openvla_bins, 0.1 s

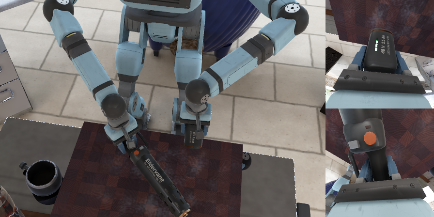R -119 121 1255, 18 73 66, -80 49 -33, 35. L 106 65 1250, 1 66 75, -99 -10 10, 62. Camera 2135, 1 -61 -79

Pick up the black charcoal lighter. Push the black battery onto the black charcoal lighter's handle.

127 125 124 131 135 136 68 115 115 128 113 126 128 141
